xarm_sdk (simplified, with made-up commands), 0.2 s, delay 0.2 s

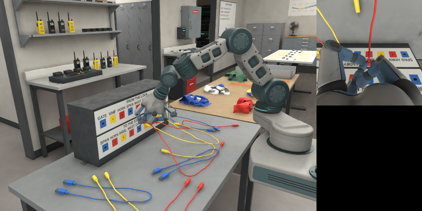R 632 137 148, 51 0 -86, 61 71 36, 23, tips 0 -25 127, -23 0 99, 0 18 156, -18 0 156. Base. Camera -8 963 571, 54 -78 -31, -83 -56 -2
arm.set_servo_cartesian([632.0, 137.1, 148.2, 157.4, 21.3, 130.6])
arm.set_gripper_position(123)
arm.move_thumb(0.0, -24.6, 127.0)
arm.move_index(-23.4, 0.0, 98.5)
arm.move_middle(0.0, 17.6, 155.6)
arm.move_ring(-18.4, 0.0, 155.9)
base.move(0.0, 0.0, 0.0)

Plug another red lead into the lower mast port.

arm.set_servo_cartesian([637.3, 137.3, 148.1, 157.0, 20.9, 131.0])
arm.set_gripper_position(46)
arm.move_index(-23.4, 0.0, 98.4)
arm.move_middle(0.0, -1.6, 144.5)
arm.move_ring(1.1, 0.0, 144.8)
